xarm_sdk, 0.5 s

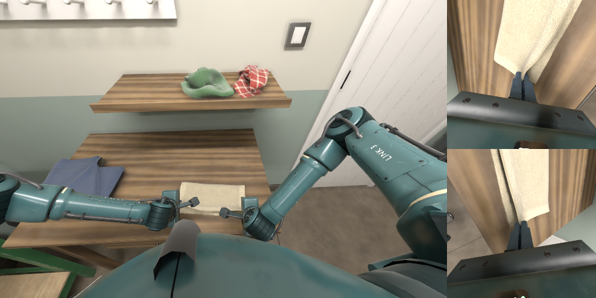R 354 -148 807, 56 -8 -83, 82 -13 56, 2. L 432 95 801, 55 -9 -83, -82 12 -56, 3. Base. Head -12 46. Camera 108 -16 1403, 68 -14 -72, -20 -98 0
right.set_servo_cartesian([354.0, -148.3, 806.8, 145.8, -0.5, 81.5])
right.set_gripper_position(16)
left.set_servo_cartesian([432.0, 95.3, 800.8, -146.2, -0.2, -98.7])
left.set_gripper_position(21)
base.move(0.0, 0.0, 0.0)
head.move(-11.6, 45.7)

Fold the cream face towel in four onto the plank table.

right.set_servo_cartesian([344.5, -147.4, 803.2, 145.8, -0.6, 81.5])
right.set_gripper_position(186)
left.set_servo_cartesian([420.3, 97.4, 798.6, -146.2, -0.2, -98.8])
left.set_gripper_position(183)
base.move(0.1, 0.2, 0.0)
